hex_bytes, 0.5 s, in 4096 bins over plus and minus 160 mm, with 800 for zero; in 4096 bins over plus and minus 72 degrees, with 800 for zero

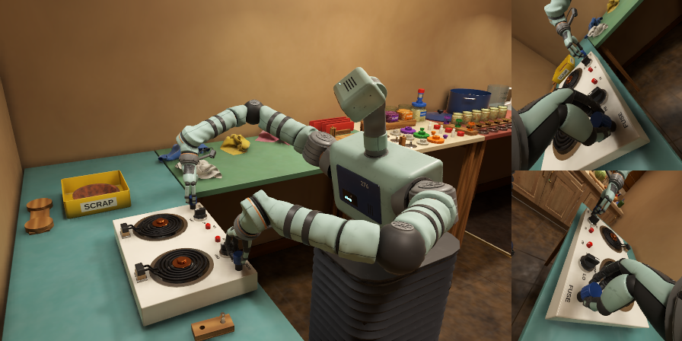R -205 565 1151, 0 100 0, 1 0 -100, 18, tips 12 24 104, 20 55 105, 3 54 105. L -37 567 820, 0 100 0, 62 0 -79, 19, tips 12 -23 104, 20 -55 105, 4 -55 105. Base. Camera 663, 0 37 93, 100 -1 0

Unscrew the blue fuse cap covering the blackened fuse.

8068077F77FC8004A3C217CA6688A18278EB84E7F28E586F8067F18018007FCB5EBDD7D691C85C81276B82F7FD78583B800800800
